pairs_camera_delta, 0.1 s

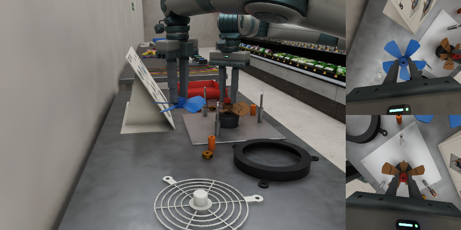R 194 -56 990, 3 95 32, -81 -16 56, 29. L 18 -54 835, 3 95 32, 69 -25 68, 33. Camera 1189, -3 -95 -32

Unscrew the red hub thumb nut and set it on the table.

R: position x=+0 y=+0 z=+1 rotation rx=+0.1 ry=-0.3 rz=-0.2 grip=-29 | L: position x=+0 y=+0 z=+0 grip=-10
